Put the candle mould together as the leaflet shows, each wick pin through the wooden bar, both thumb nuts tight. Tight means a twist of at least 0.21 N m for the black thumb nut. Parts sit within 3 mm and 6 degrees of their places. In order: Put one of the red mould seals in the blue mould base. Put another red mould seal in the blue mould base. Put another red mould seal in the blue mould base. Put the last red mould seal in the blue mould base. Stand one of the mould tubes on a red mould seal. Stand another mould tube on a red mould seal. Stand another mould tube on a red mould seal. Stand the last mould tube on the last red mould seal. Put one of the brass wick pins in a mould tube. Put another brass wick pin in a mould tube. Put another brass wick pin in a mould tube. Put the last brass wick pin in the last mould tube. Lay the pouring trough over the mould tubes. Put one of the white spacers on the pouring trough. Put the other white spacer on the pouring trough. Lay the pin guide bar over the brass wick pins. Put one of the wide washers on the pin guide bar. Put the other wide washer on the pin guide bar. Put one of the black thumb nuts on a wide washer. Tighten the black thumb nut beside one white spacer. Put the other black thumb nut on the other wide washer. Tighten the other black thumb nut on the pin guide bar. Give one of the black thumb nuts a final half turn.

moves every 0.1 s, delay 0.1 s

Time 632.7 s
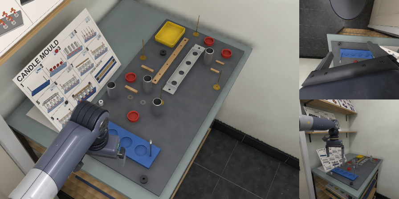C556 R470724342500600501401499516110e432657268

hold
R500498500
R500492500e500492500
R500484500e500483500
R500477500e500478500
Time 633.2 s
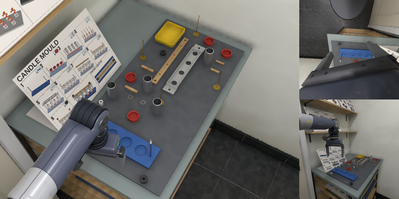C556 R470721342500600501401499516110e432656268

R500473499e500478500
R501474499e500479500
R501478500e500479500
R500480500e500479500
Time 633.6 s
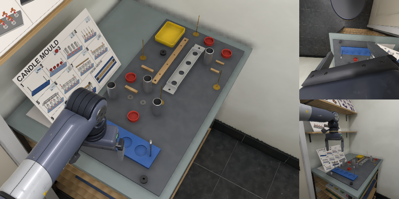C556 R470710342500600501401499516110e432647268

R500479500e500479500
R500478499e500479500
R500480499e500479500
R500482500e500479500
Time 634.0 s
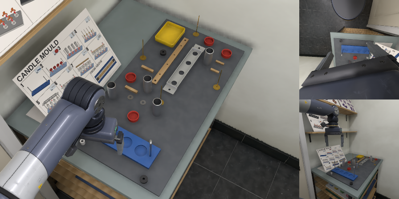C556 R470701342500600501401499516110e432638268

R500487500e500480501
hold
hold
hold
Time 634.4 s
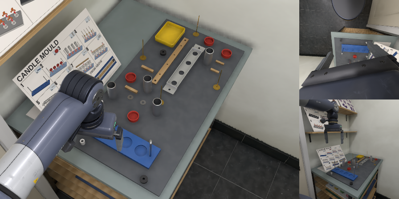C556 R470697342500600501401499516110e432630268

hold
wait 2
B499496503
B499488509
R502499499 B498478516
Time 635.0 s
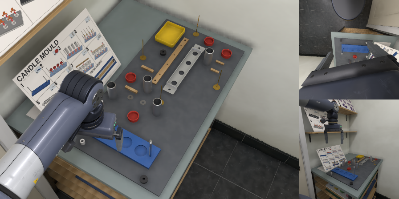C556 R470697342500600500401500515110e432630268

B497468523
B496460529
B495453534
B495447539
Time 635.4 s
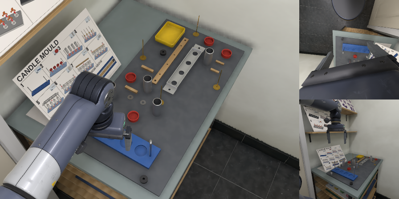C556 R477697341500600500400500509110e444630265

B495441543
B495436547
B494432550
B494431550
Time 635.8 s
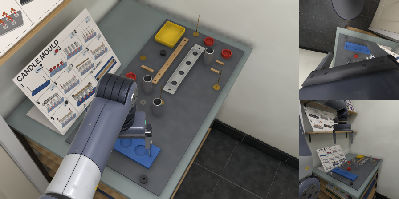C556 R489697341500600500400500496110e467630261

B494431550
B495431550
B495433549
B495438545
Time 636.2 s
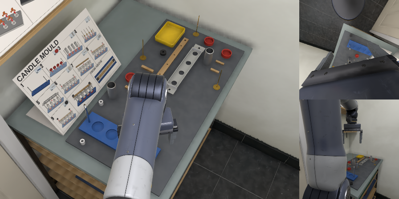C556 R505697343499600500402500481110e494630260

B495443542
B495449538
B496455533
B496463527
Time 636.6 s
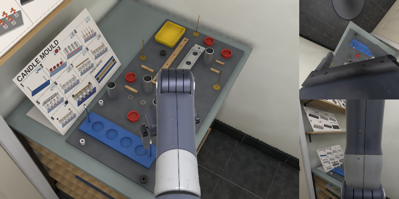C556 R517697346499600500405499469110e517630263

B497472521
B498482513
B499491506
B500495503
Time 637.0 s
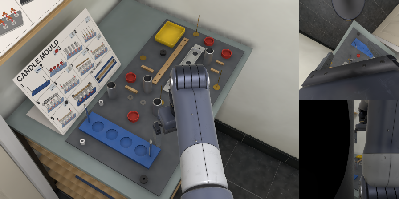C556 R524697349499600500407499463110e529630266

B502492505
B504485509
B506477513
B509469517
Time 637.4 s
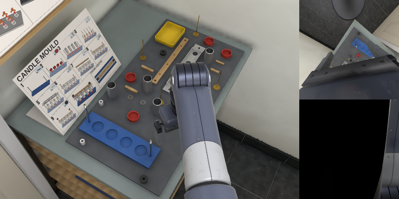C556 R525697350499600500408500461110e532630268

B511462521
B512457524
B514452527
B515447530
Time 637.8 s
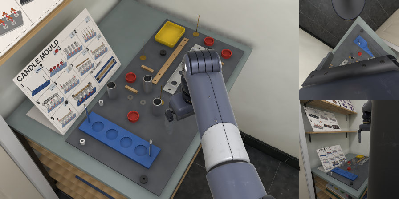C556 R532697360499600500410500455110e544630278

B517442533
B518438535
B519435537
B520432538
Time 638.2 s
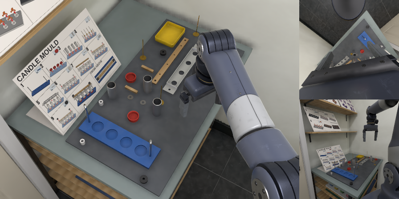C556 R541697375499600500415500447110e561630294

B520431539
B521430539
B521431539
B520433538
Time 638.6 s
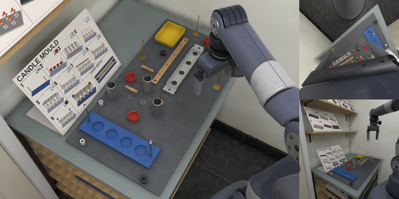C556 R550697395499600500422500437110e579630317

B519435537
B518438535
B517441533
B516445531
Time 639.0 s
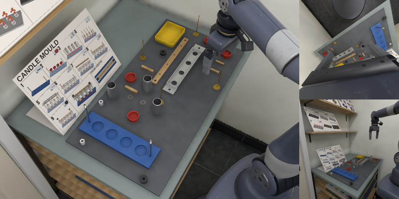C556 R557697417499600500430499428110e597630346

B514451528
B512456525
B510463521
B509470517
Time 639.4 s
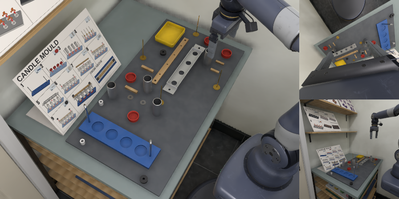C556 R560697431499600500436499423110e604630360

B507476513
B504483509
B502491505
hold
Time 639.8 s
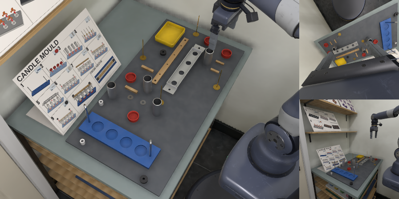C556 R562697439499600500439499421110e608630369

hold
hold
hold
hold
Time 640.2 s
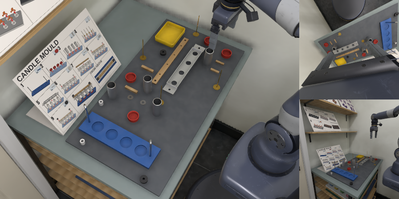C556 R562697439499600500439499421110e609630370

R493505498500499500460
R485512496500497500460
R475519494500495500460
R467525492500494500465
R462528491500493500500
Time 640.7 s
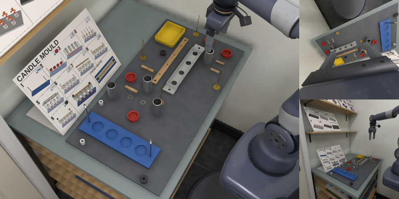C556 R555702437499600500443500418086e607630372

R460530490500492500500
R459531490500492500500
R460531490500492501500
R461530490500492501500
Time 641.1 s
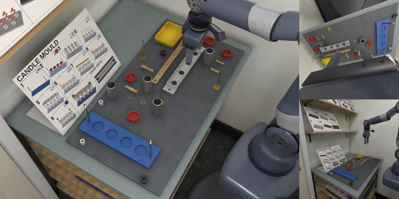C556 R536716432501600500453500412060e595632381

R460530490500492501500
R460530490500492501500
R460530490500492501500
R460530490500492500500
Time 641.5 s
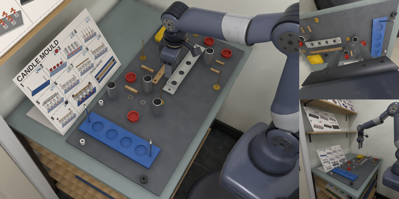C556 R521727428500600500463500407060e585635385

R460530490500492500500
R460530490500493501500
R461530490500493501500
R464528491500493501500
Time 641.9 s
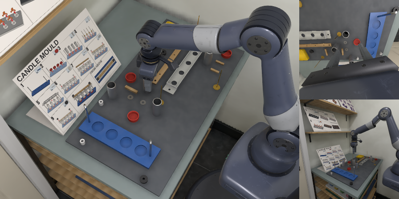C556 R504741424501600500474500404060e569642390

R468524493500493501500
R477517494500495501500
R487510496
R495504498500499501500
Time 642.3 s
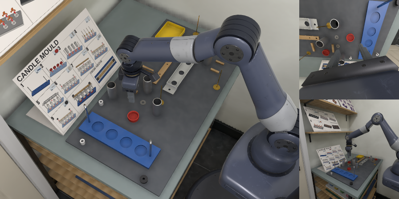C556 R490751420501600500483500401060e556651391

hold
hold
hold
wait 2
R502498501
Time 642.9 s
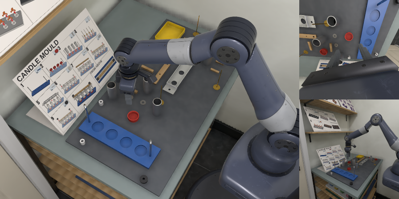C556 R488753420500600500484500401060e555652391

hold
hold
hold
R502506500
R502515500
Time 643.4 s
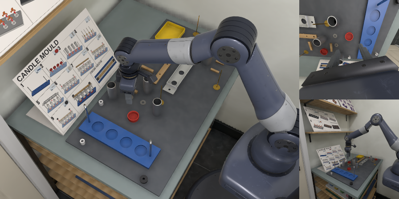C556 R488752420500600500484500401060e555652392

R502526500
R502534500
R502540500
R502542501
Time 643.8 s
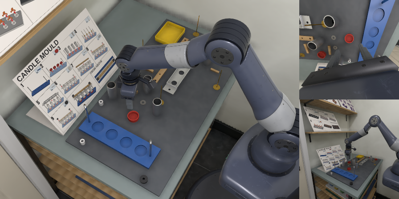C556 R488763420500600500484500401060e551655393

R502539501
R502533500
R502523500
R501514500
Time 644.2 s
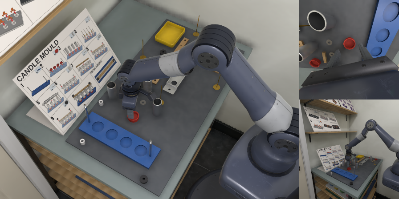C556 R489780420500600500484500401060e545663396

R501505500
hold
hold
R501508499
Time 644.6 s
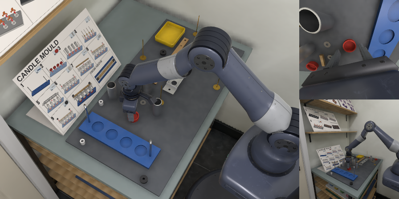C556 R489783420500600500484500401060e543665397

R501516499
R501518499
R501514500
R501508500
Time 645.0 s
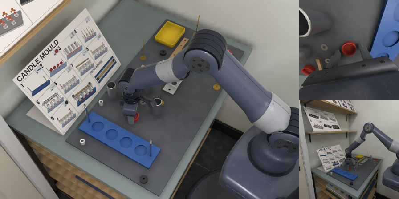C556 R489790420500600500484500401060e541668398

hold
hold
R502499500499500500470
hold
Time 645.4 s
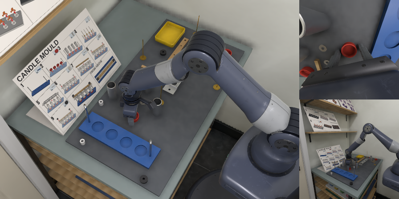C556 R489791420500600500484500401060e540670398

R501499500
hold
hold
hold
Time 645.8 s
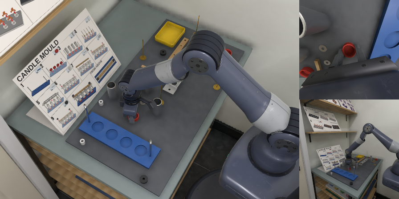C556 R489791420500600499484499401037e540670398

hold
hold
R501496500
R501491500501500500493
R500484498501500500504
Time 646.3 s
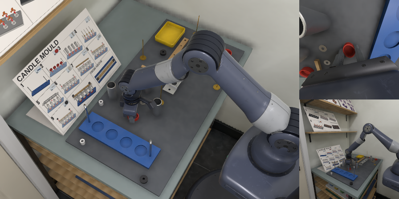C556 R489791420500600499484499401034e540669398

R496478495500499500500
R488479486500497500500
R480484477500495500500
R474491470500494500500
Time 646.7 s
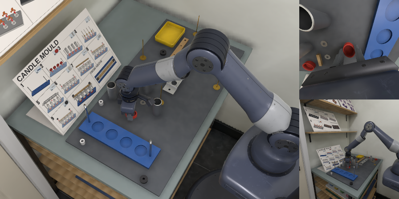C556 R486783417500600500486500401033e542666395

R472497469499493500500
R474503470499494501500
R479506474500495501500
R485505482500496501500
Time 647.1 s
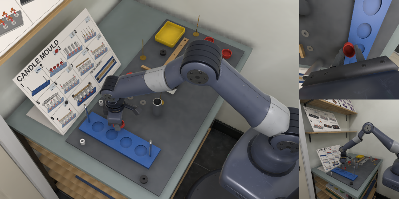C556 R474782404500600499495499400033e537669388

R491503489
R497501495500499500500
hold
hold
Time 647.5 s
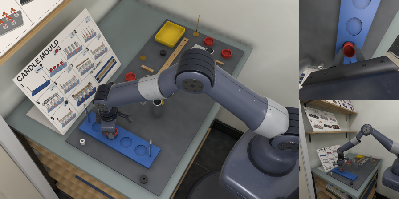C556 R469784399500600500499500400033e534673385

R501498501
R501499501
R501504501
R501509501
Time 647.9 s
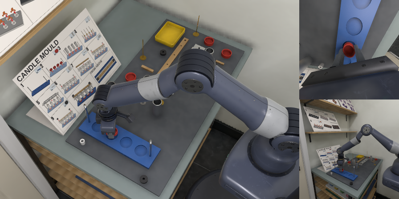C556 R469784399500600500499500400033e534673385

R500509501
R500507501
R501507501
R502506500
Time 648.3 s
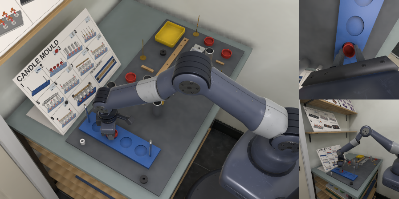C556 R469788399500600500499500400033e532675385

hold
hold
R501499500500500500500
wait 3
R501499500500500500522
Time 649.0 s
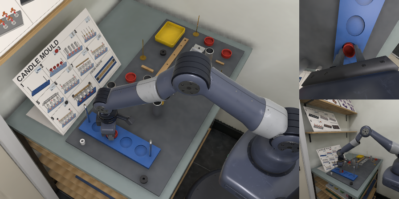C556 R469788399500600500499500400033e532676385

hold
hold
hold
hold
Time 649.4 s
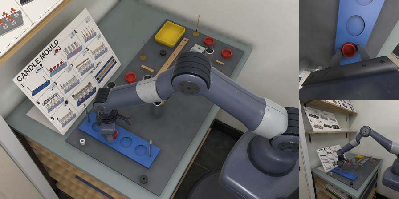C556 R469788399500600500499500400055e532676385

hold
R502496500
R503492500
R503482502500501500500
R503474505500503500504
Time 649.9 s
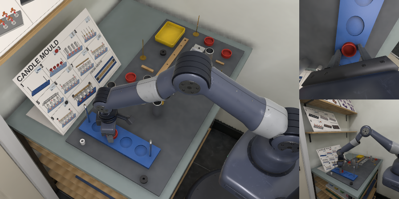C556 R469787399500600500499500400055e532675385

R504468515500507500500
R507465524500511500500
R508463532500515500500
R509463535500517500500
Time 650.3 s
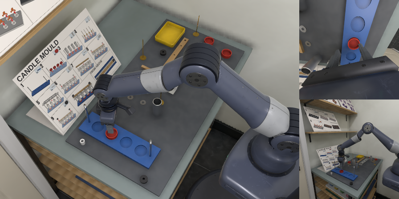C556 R470774405500600500489500401059e537668387

R510464536500518500500
R510466536500518500500
R510472537500518500500
R510480537500518500500
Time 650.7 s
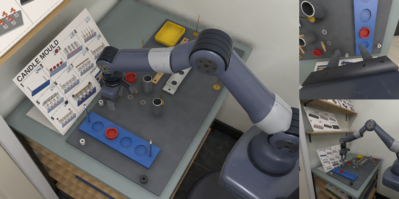C556 R474759420500600499463499407059e544663394

R510489537501518500500
R510498536501518500500
R510508536500518500500
R510517537500518500500
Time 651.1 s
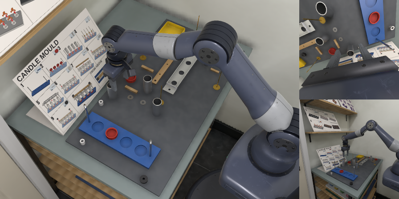C556 R477754436500600500440500420059e547663401

R509525536500517500500
R509532535500517500500
R509536535501517500500
R509537534501517501500
